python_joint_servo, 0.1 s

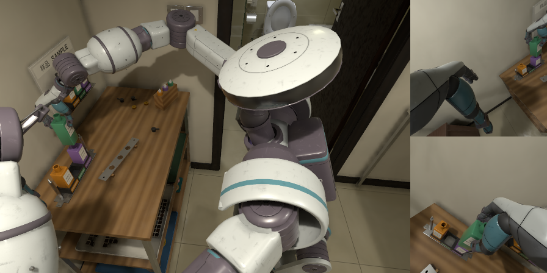R joints 132 38 -105 94 74 -60 52, 850 -107 1107, -1 0 -100, 98 18 -1, 45, tips 22 24 153, 33 90 155, 9 90 154. L joints 100 56 -29 121 72 -113 46, 608 307 1306, 0 0 -100, -100 0 0, 119, tips 22 14 152, 30 -130 154, 6 -130 154. Torso joints 453. Base. Camera 157 497 1761, 14 -70 -70, -98 -20 1
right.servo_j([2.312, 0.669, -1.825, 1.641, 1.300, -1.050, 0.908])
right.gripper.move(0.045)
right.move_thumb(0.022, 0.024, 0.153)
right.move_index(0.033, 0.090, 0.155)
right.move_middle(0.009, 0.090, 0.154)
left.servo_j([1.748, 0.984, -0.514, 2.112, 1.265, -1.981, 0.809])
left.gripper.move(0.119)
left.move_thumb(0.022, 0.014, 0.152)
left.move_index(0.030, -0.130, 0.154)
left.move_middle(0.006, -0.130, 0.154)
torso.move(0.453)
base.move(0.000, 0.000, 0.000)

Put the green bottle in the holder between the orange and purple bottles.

right.servo_j([2.302, 0.610, -1.834, 1.615, 1.265, -1.070, 0.994])
right.gripper.move(0.030)
right.move_thumb(0.023, 0.039, 0.151)
right.move_index(0.033, 0.082, 0.153)
right.move_middle(0.009, 0.082, 0.152)
left.servo_j([1.744, 0.985, -0.513, 2.113, 1.265, -1.978, 0.809])
torso.move(0.454)
